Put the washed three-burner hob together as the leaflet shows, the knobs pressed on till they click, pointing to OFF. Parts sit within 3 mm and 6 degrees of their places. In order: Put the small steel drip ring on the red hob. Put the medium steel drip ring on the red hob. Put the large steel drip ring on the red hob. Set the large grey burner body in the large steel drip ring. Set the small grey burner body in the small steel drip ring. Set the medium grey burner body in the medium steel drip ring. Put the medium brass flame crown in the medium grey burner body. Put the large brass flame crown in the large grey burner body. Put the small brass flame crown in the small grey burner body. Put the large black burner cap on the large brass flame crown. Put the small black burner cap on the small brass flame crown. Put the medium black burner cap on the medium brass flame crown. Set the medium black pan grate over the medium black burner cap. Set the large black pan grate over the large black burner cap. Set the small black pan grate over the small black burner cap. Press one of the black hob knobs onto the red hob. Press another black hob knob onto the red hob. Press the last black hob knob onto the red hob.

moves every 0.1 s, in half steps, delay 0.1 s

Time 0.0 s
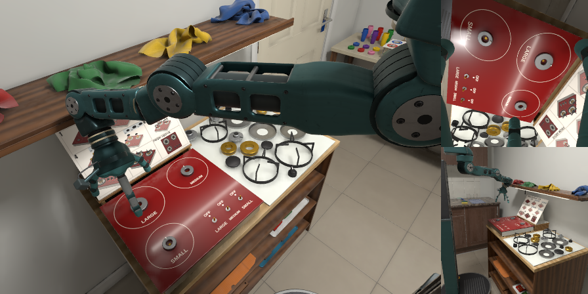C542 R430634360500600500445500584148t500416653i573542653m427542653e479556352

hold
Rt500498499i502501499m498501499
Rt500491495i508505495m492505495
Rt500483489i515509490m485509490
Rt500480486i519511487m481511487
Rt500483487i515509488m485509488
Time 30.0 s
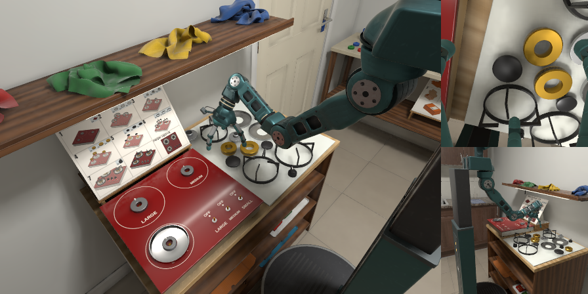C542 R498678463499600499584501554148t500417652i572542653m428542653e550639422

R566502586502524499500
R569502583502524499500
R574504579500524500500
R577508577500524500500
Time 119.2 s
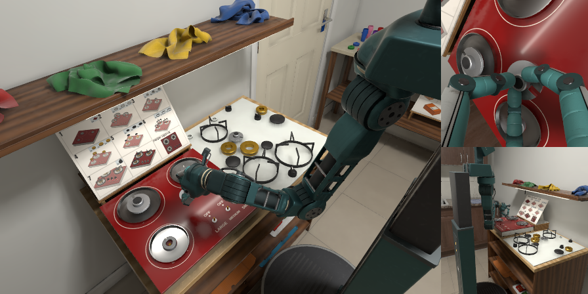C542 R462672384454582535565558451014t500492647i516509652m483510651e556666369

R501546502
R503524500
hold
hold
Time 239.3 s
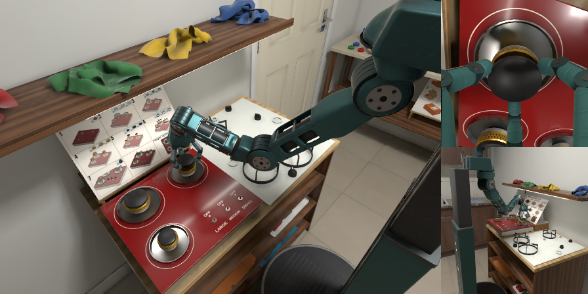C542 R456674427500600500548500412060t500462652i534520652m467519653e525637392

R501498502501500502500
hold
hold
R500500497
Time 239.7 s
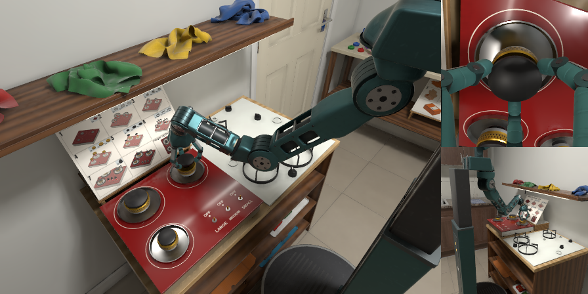C542 R456674427499600500548501412060t500462652i534520652m467519653e525637392

R498504494
R496506493
R498504494
R499504498
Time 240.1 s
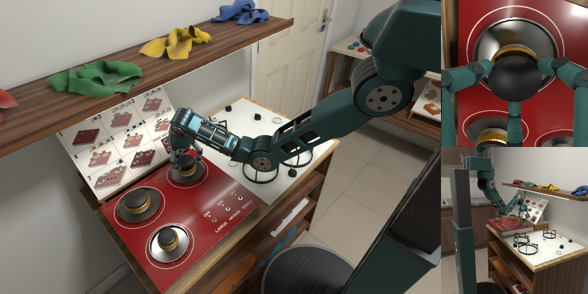C542 R456675426499600500548501412060t500462652i534520652m467519653e525637392

R500508500
R500510500
R502510499
R500510500
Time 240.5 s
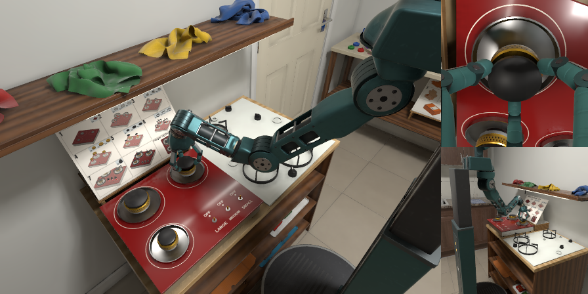C542 R456677426499600500548501412060t500462652i534520652m467519653e525638392

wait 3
Rt500506499i492495498m508496498
Rt500501500i499499500m501499500
Rt500499500i501500500m499500500
Rt500499500i501501500m499501500
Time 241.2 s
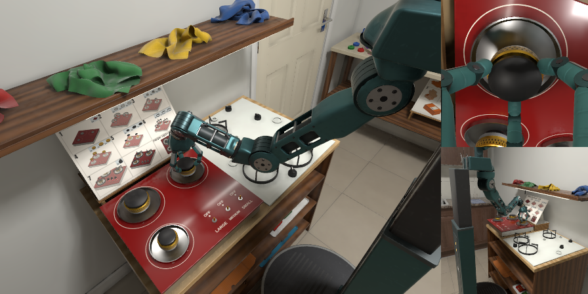C542 R456678426499600500548501412062t500461652i535520652m466519653e525638392

Rt500498500i501501500m499501500
Rt500498500i502501500m498501500
Rt500494500i505503500m494503500
hold
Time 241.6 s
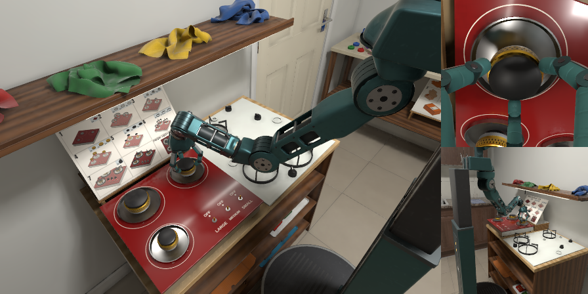C542 R456678426499600500548501412071t500456652i539522653m462522653e525638392

Ri503502500
hold
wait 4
R501488502t500495500i504502500m496502500
R504474502t500490500i508505500m492505500
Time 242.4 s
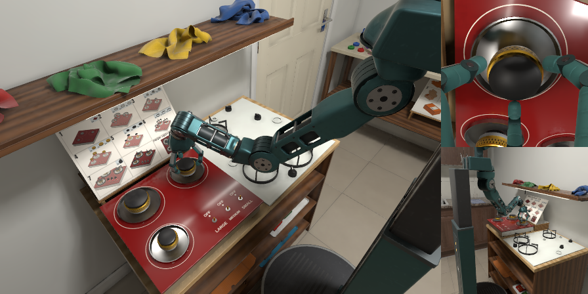C542 R456678426499600500548501412076t500454652i540523653m460523653e525638392

R518462506t500485500i513507500m487507500
R536464509t500483500i515509500m485509500
R565480516499502498500t500482500i516509500m484509500
R588500518499504498500t500481500i516509500m484509500
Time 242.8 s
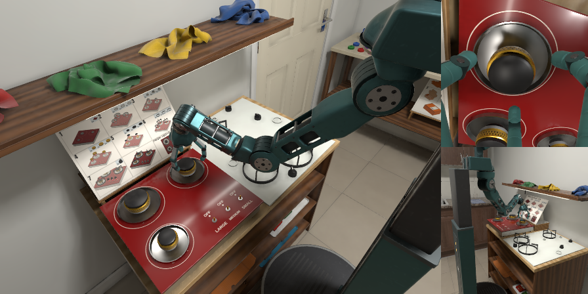C542 R461671427499600500547501412110t500436653i554531653m446531653e529640393

R602514517499504498500t500483500i516509499m484509499
R603518511t500484497i515509496m485509496
R603516508499502498500t500489497i510506497
R603514505t500493497
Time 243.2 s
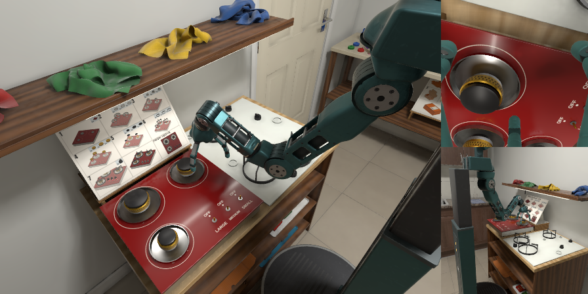C542 R481673430499600500546500411148t500414651i573542651m427542651e544650391

R603512503499502498500t500497499
R603510503499502498500t500500499
R603508505499502498500t500501500
R603506511499502498500
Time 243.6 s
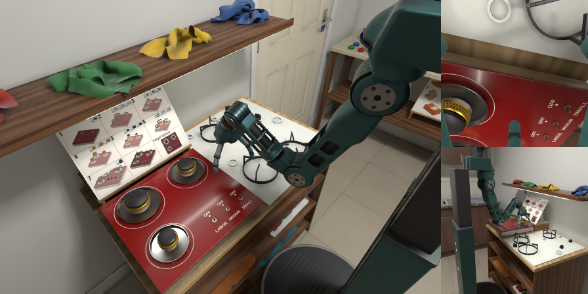C542 R503675431499600499544500410148t500410649i577545650m423544650e559656388

R599504522500504497500
R594506531
R581518534502502499500
R564528530503502500500
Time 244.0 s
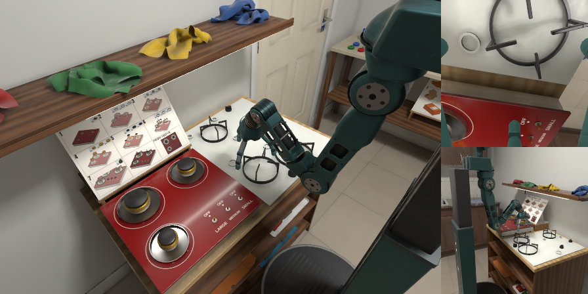C542 R523677436500600499542499409148t500411649i577545650m423544650e570659384

R539536519
R520536509
R508524504
hold
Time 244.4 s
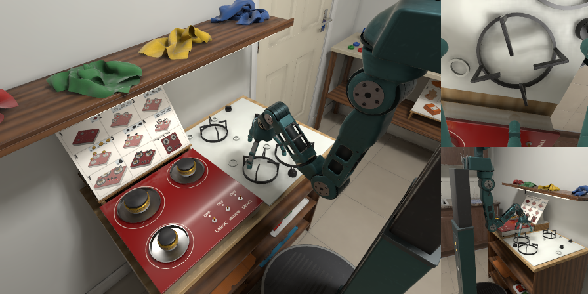C542 R530684439499600500542500409148t500411650i577545650m423544650e575660380

R498500501
hold
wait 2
R499500498
hold
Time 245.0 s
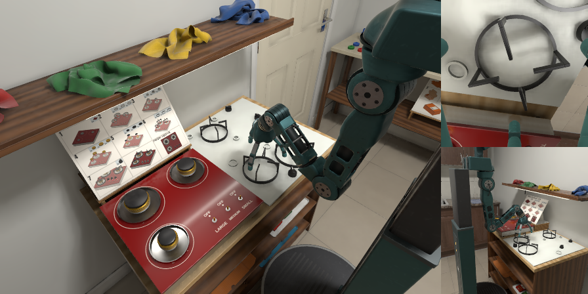C542 R530684440500600500542501409148t500411650i577545650m423544650e575660380

hold
hold
R498504494500502500500
R497510490
R498524491
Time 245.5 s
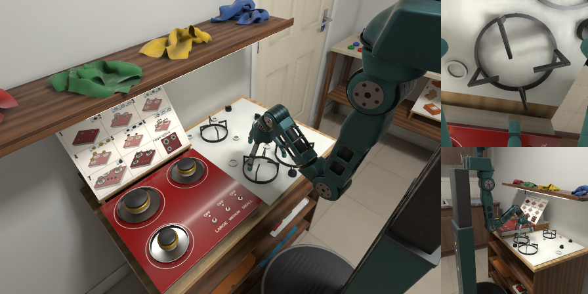C542 R530685438500600500541501409148t500411650i577545650m423544650e576660380

R499540496
R502552499
R500556500
R500552500
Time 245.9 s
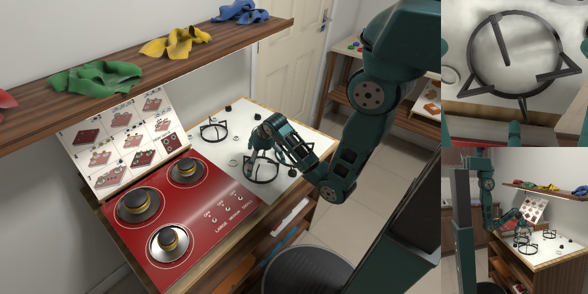C542 R530696438500600500541500409148t500411650i577545650m423544650e579660376

R500544500500500500500
R500534500
R500524500
R500514500
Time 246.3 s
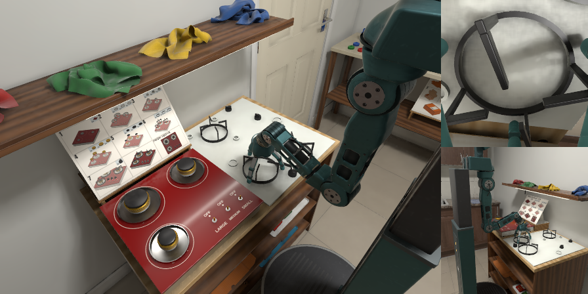C542 R530702438500600500541500409148t500411650i577545650m423544650e580660375

R500506500
R500502500
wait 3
Rt500506503i495497503m503498503
Rt500512503i490494503m508496503
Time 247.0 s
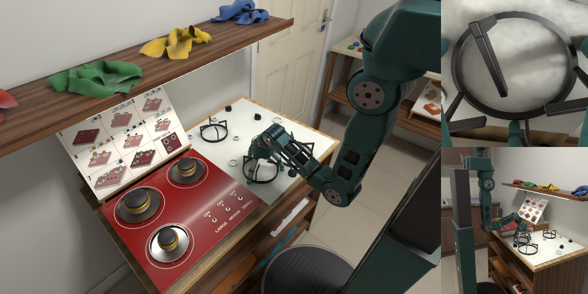C542 R530703438500600500541500409148t500412650i576544650m423544650e581660374

Rt500512502i490494502m509495502
Ri491495501m510494501
Rt500493499i499499501m504498501
Rt500500502i490494504m509495504
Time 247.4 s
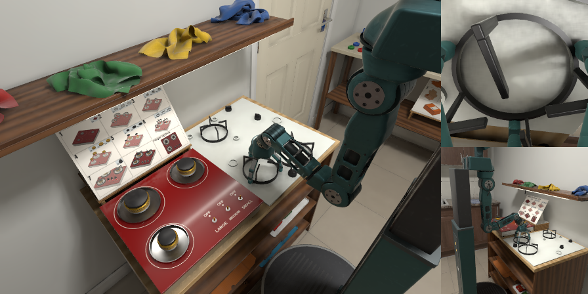C542 R530703438500600500541500409146t500418651i571541651m430540651e581660374

Rt500509503i480488505m517490505
Rt500516504i473484505m526485505
hold
hold
R500494500i474485504
